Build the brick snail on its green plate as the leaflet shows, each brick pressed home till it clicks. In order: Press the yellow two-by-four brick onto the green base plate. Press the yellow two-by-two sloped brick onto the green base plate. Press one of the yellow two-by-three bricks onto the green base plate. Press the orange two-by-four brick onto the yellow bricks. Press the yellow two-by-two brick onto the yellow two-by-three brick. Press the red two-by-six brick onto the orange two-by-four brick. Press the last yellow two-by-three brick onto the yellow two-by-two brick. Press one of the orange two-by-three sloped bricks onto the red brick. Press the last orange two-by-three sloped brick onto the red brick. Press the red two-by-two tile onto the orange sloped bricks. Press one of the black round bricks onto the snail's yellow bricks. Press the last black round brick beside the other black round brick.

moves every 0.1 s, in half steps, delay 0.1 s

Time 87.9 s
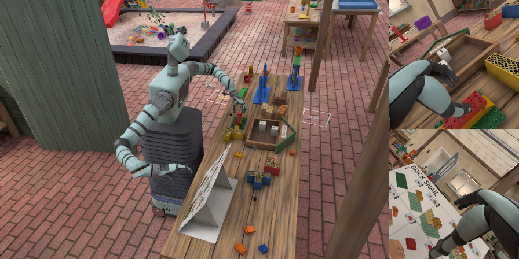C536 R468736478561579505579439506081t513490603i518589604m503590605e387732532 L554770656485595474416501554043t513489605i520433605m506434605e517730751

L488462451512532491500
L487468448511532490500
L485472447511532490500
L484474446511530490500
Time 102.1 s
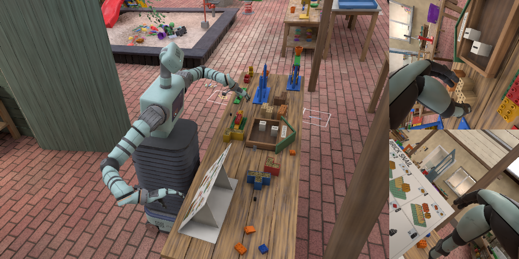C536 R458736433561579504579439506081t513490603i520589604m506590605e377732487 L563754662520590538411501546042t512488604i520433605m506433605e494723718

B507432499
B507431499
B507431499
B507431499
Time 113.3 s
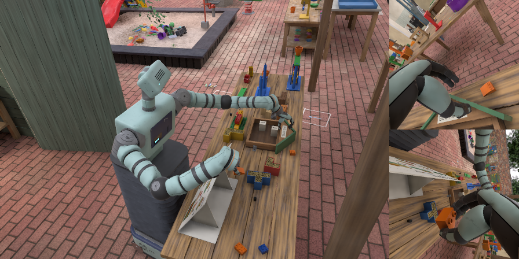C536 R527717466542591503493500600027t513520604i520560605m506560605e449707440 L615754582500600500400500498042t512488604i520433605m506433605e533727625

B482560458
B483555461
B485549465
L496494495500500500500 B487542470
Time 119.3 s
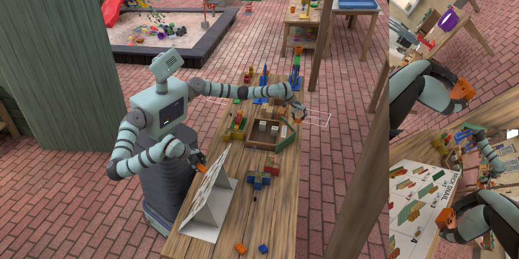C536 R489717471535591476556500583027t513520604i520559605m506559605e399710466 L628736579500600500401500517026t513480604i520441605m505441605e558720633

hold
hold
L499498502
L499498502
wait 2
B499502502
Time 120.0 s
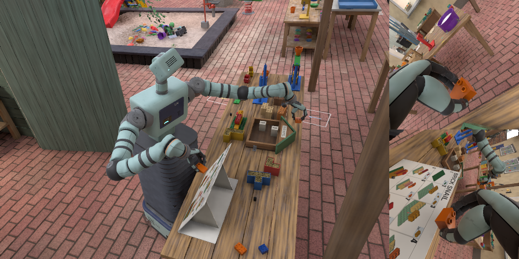C536 R489717471535591476556500583027t513520604i520560605m506559605e399710466 L629737579500600500401500517026t513480604i520441605m505441605e558720633

B496509507
B491518514
B485527521
Lt501480494i499510497 B481535527
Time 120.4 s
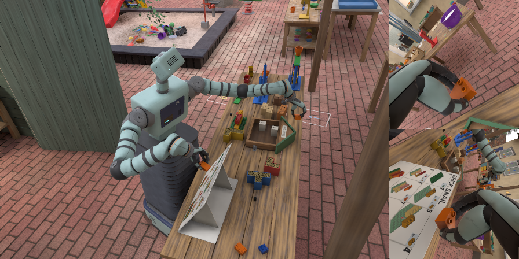C536 R496717480536591478552500585027t513520604i520560605m506559605e406710472 L631736593500600501401500513026t513480604i520441605m505441605e558720647

B477542533
B473548538
B471553541
B469556544
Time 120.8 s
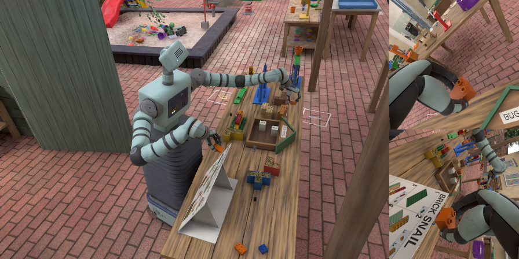C536 R514717512538591482543500591027t513520604i520560605m506559605e425710493 L635737640500600500400500501026t512480604i520441605m505441605e557720684

B468557546
B468557546
B469556544
B470553542
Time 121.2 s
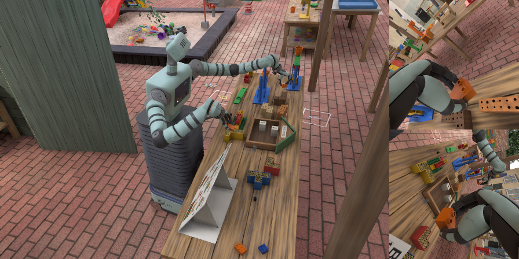C536 R531716554540591487529500596027t513520604i520560605m506559605e446710522 L633737698500600500401500487026t512480604i520441605m505441605e549720729

B473549539
B477543534
B480536528
B484528522
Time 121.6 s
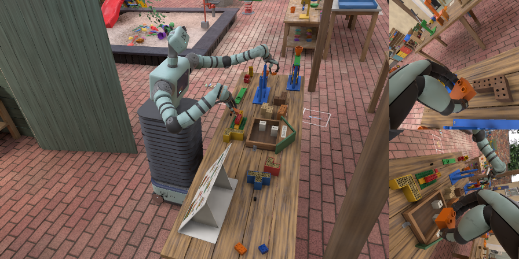C536 R540716586541591491519501598027t513520604i520560605m506559605e459710546 L626737741500600499403500477026t512480604i520441605m505441605e540720762

B490520515
B495510508
hold
hold
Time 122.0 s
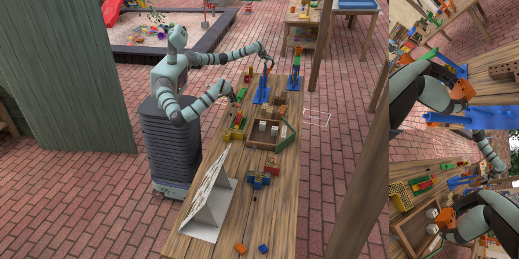C536 R541717596541591493516500599027t513520604i520560605m506559605e462710553 L623737752500600500403500474026t512480604i520441605m505441605e536720771

hold
hold
hold
hold
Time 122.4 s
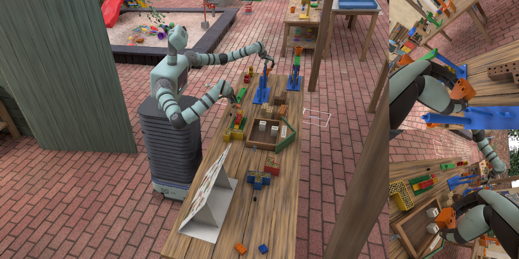C536 R541717595542591493516500599027t513520604i520560605m506559605e462710553 L623737751500600500403500474026t512480604i520441605m505441605e536720771

hold
hold
hold
hold
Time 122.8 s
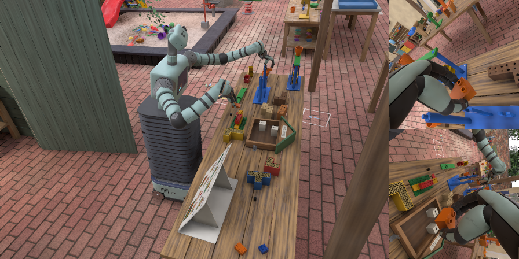C536 R541717595541591493516500599027t513520604i520560605m506559605e462710553 L623737751500600500403500474026t512480604i520441605m505441605e536720771

R521506512500512500500
R547514523500524500500
R564520529500530500500t502516496i499493498
R574524533499534497500t503518495i499492498m500491497
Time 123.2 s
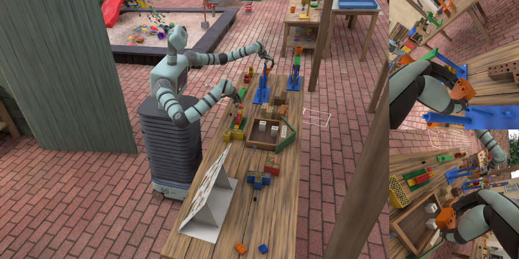C536 R550720598539591487531500595027t513520604i520559605m506559605e469711556 L623737751500600500403500474026t512480604i520441605m505441605e536720771

R576524537499538497500t503520494i499491497m499490496
R572526539499538497500t502521493
R569530541499538497500
R565534546499538497500
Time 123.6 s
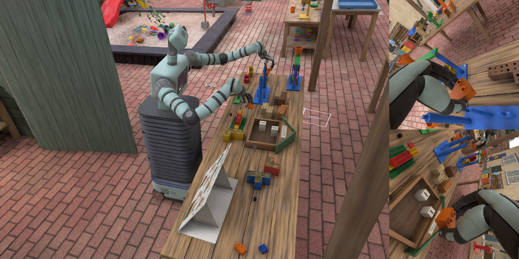C536 R567727606534591476556501583026t514521604i520560605m505559605e481713564 L623737751500600500403500474026t512480604i520441605m505441605e536720771

R560538552499538497500
R553542555499536497500
R544544559499536497500e549528562
R533548562499538497500
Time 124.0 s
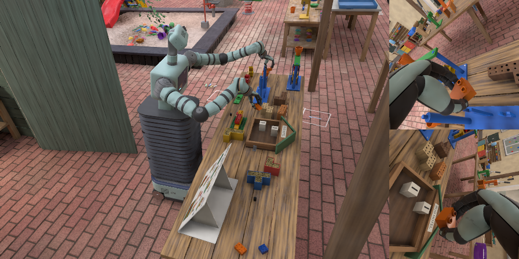C536 R579737618527591467577501564026t514521604i520560605m505559605e493717576 L623737751500600500403500474026t512480604i520441605m505441605e536720771

R522552565499538497500
R512554566499538497500
R499554567499538497500
R489554565499536497500t500520494i499490498
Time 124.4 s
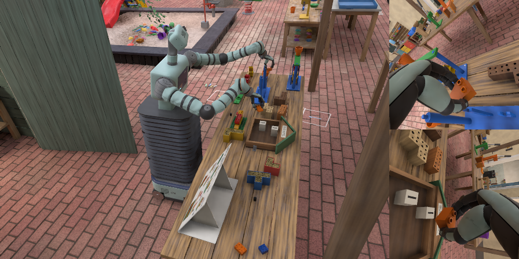C536 R582749632517590460592500539026t514521604i520560605m505559605e501723590 L623737751500600500403500474026t512480604i520441605m505441605e536720771

R475552562498536499500
R460548558498536499500
R446542551499536497500
R434536544500536500500
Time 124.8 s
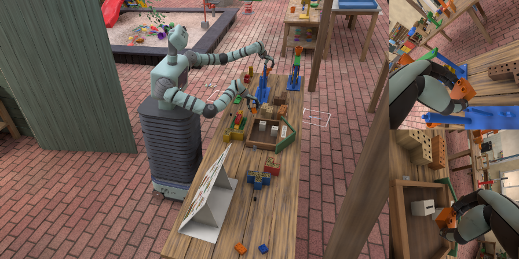C536 R574761645506590456599499512026t513521604i519560605m505559605e502732603 L623737752500600500403500474026t512480604i520441605m505441605e536720771

R431532538500538500500
R428534534498538499500
R430538530500536500500
R439544528499534502500
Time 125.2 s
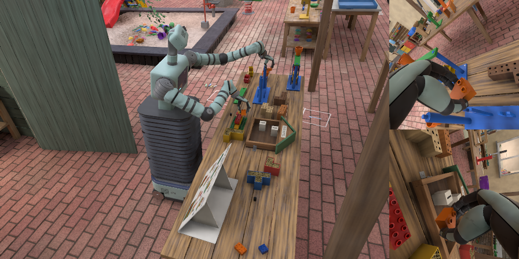C536 R559769653494590457599499484026t513521604i519560605m505559605e497745615 L623737751500600500403500474026t512480604i520441605m505441605e536720771

R459548517499528502500
R481546505498518499500t500517495i499492498m500491497e488514521
R491528499498508499500t500515496m501492497e500500504
R497508498t500517495m500491497
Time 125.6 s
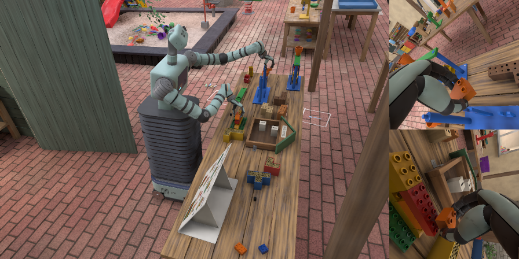C536 R553779656488589457595498470026t513520604i519560605m505559605e492751622 L623737751500600500403500474026t512480604i520441605m505441605e536720771

R498498499502500501500t500515496i500493499m500492498
Rt500514497i500494499m500493498
R497496501t501516496i500493499m500492498
R499502506504502500500t501517495i499492498m500491497
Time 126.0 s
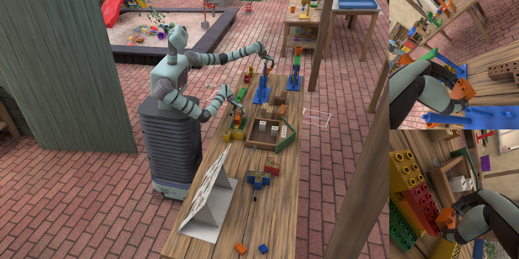C536 R553779656487590457595499470027t512520604i520560605m506559605e492751622 L623737751500600500403500474026t512480604i520441605m505441605e536720771

R500506512507504500500
R499504509505502499500
R497502501
R497504498
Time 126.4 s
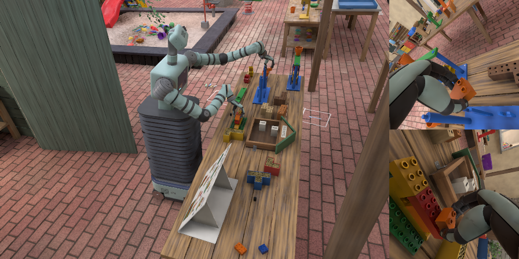C536 R554780658487591461595500468026t512520604i520559605m506559605e493751623 L623737752500600500403500474026t512480604i520441605m505441605e536720771

R497506498
hold
hold
R497504498t502518495m499491497
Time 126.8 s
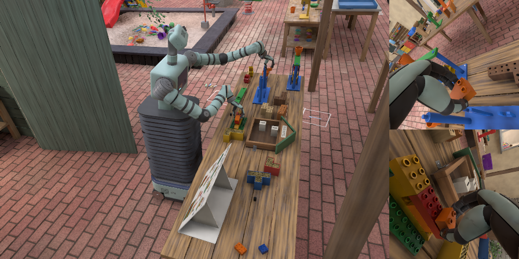C536 R554782657487591461595500468026t512520604i519560605m506559605e493751622 L623737751500600500403500474026t512480604i520441605m505441605e536720771

R498512496
R496516495t503521494i499491498m499490497
R496520495t503524492i499489497m499488496
R497518493t504528490i499487497m499486495
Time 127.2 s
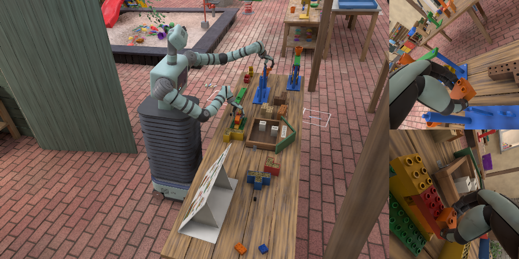C536 R554783658487591460595499468026t512521604i519559605m505559604e493751622 L623737752500600500403500474026t512480604i520441605m505441605e536720771

Rt504528489
Rt504529488i499486496
hold
R497512493t503522493i500490498m500489497
R498506496t501508499i500497500m500496500
R497500498t500500501i500501500m500501500
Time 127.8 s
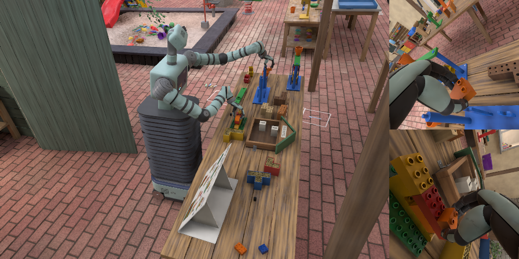C536 R554783658487591461595499468026t511520604i519559605m505559604e493751622 L623737752500600500403500474026t512480604i520441605m505441605e536720771

R497500498t500499500i500502500m500501500
R496496500t500499500i500502500m500502500 L493494496
R496472500t500499499i500503500m500502500 L477486479500504500500
R494448494m500502500e503494502 L462476458500508500500
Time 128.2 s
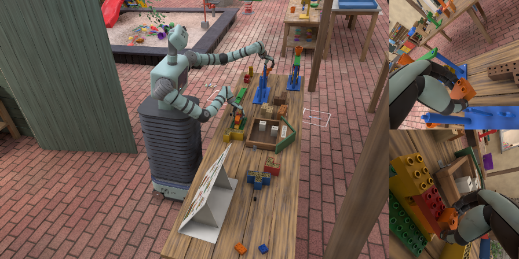C536 R554783657487591461595500468031t511518604i519561605m505561605e492751623 L623737750500600500403500474026t512480604i520441605m505441605e536721771

R484438472500498500500t501494500i500505500m500505500 L448472439500512500500
R473444448500494500500 L439470426500514500500
R463460426498494499500m500504501 L435470419500514500500
R457478413498494499500e461530437 L432472415499514502500
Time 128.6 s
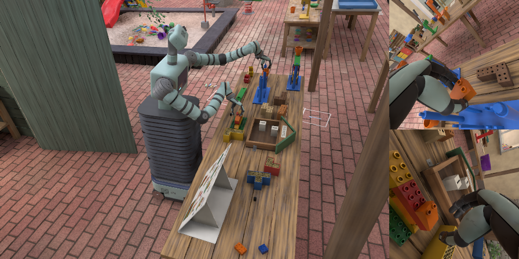C536 R550771650488591461596500471040t512513604i519566605m505565605e487756617 L611731737501600500401501483026t512480604i520441605m505441605e535722772

R456490410499492502500t501499500i501501500e461520421 L432476415499516502500
R457494409499492502500e460512415 L431482417499516502500
R455498408497494501500e455502408 L430486415499516502500
R455500408497494501500 L431492414499516502500
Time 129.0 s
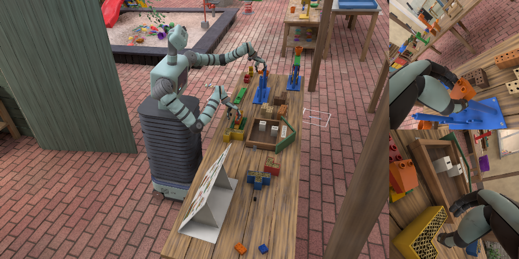C536 R541769630491591460597500477042t512512604i520567605m505567605e477759598 L597727718501600500400501495026t512480604i520441605m505441605e537721769

R454502409499494502500 L431500414499514502500
R454502409500494500500 L431510417499514502500
R456500410500492500500e438458397 L433524418497516501500e510516464
R458500414499492502500e434450404 L435536421498516499500e509530459
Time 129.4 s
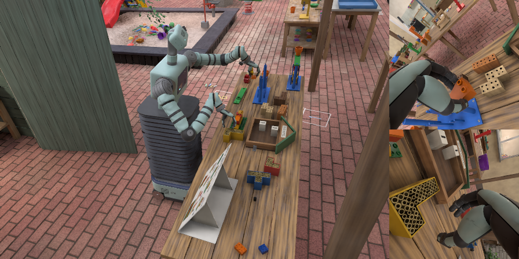C536 R531770610493591459598499482042t513512604i520567605m505567605e464753576 L582729700501600500400501506026t512480604i520441605m505441605e540721763

R463500422499494502500 L441550427500516500500e502540457
R470498438502496501500 L444560434499516502500e495550457
R481498465 L449568441499514502500e488560462
L453574446499514502500
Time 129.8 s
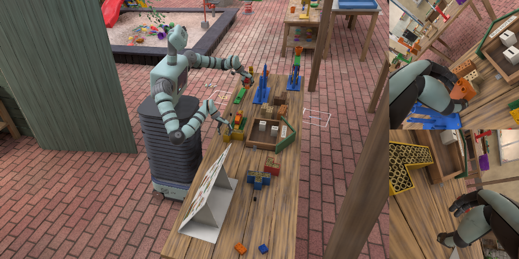C536 R524770594495591459599500486042t513512604i520567605m505567605e452745563 L570741684501600499402501518026t512480604i520441605m505441605e539731755

L457580448497516501500
L459582452498516499500
L463580457498514499500t502481495i499511497
L468576464498512499500
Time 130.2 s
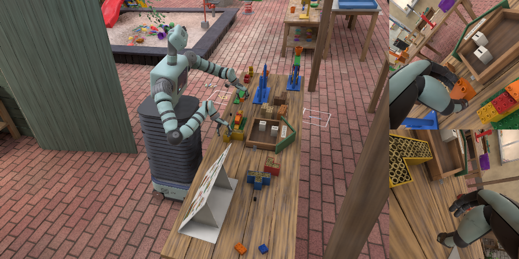C536 R524770594494591459599500486042t513512604i520567605m505567605e452745563 L561760672500600499404501529026t512480604i520441605m505441605e533744749

L478566478500510500500
L491552492500508500500
L497528501
L499506502
